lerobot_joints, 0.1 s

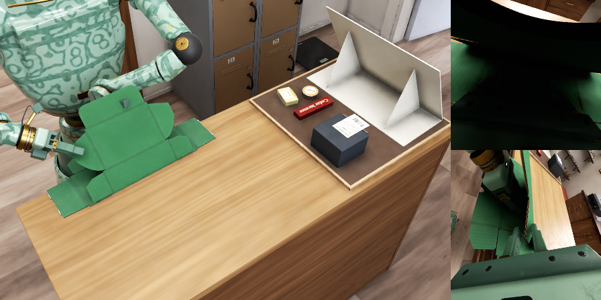R joints 8 33 -9 130 91 -81 -64, 409 -131 100, 39 76 -53, 67 16 73, 22. L joints 81 9 -123 116 54 -126 170, 430 27 17, 85 2 -52, 2 -100 0, 93. Torso joints 348. Base. Camera 1378 -310 1052, -57 39 -72, 57 82 0
{"right_j1.pos": 8.2, "right_j2.pos": 33.2, "right_j3.pos": -8.9, "right_j4.pos": 130.2, "right_j5.pos": 90.7, "right_j6.pos": -81.2, "right_j7.pos": -64.4, "right_grip.pos": 20, "left_j1.pos": 81.0, "left_j2.pos": 8.7, "left_j3.pos": -122.7, "left_j4.pos": 116.4, "left_j5.pos": 54.3, "left_j6.pos": -126.1, "left_j7.pos": 169.8, "left_grip.pos": 85, "t1.pos": 348.0, "forward.pos": 0.0, "left.pos": 0.0, "turn_left.pos": 0.0}

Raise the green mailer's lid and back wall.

{"right_j1.pos": 18.9, "right_j2.pos": 36.6, "right_j3.pos": -14.6, "right_j4.pos": 125.2, "right_j5.pos": 98.0, "right_j6.pos": -86.2, "right_j7.pos": -53.3, "right_grip.pos": 20, "left_j1.pos": 81.1, "left_j2.pos": 8.9, "left_j3.pos": -123.1, "left_j4.pos": 115.9, "left_j5.pos": 53.8, "left_j6.pos": -123.3, "left_j7.pos": 169.1, "left_grip.pos": 85, "t1.pos": 347.5, "forward.pos": -0.1, "left.pos": 0.0, "turn_left.pos": 0.0}
